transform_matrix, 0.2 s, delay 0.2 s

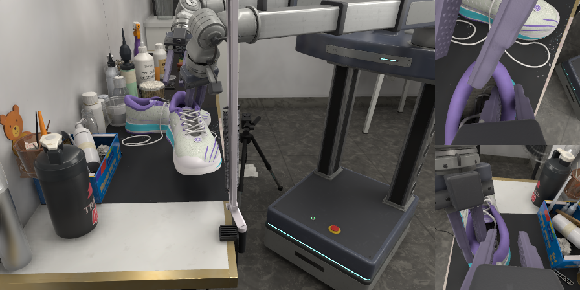R 776 -225 215, 66 47 -59, 61 -79 6, 28. L 753 -185 144, -18 -41 -89, -96 28 7, 16. Camera 1295 407 479, -64 -60 -48, -68 73 0
right matrix: 0.442 0.612 0.655 0.776 0.402 -0.788 0.465 -0.225 0.802 0.058 -0.595 0.215; gripper: 0.028
left matrix: -0.225 -0.957 -0.182 0.753 -0.868 0.281 -0.409 -0.185 0.443 0.066 -0.894 0.144; gripper: 0.016

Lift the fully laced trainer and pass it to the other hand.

right matrix: 0.592 0.623 0.511 0.796 0.524 -0.780 0.343 -0.201 0.612 0.065 -0.788 0.169
left matrix: -0.314 -0.920 -0.234 0.745 -0.834 0.385 -0.395 -0.176 0.454 0.070 -0.888 0.146; gripper: 0.000
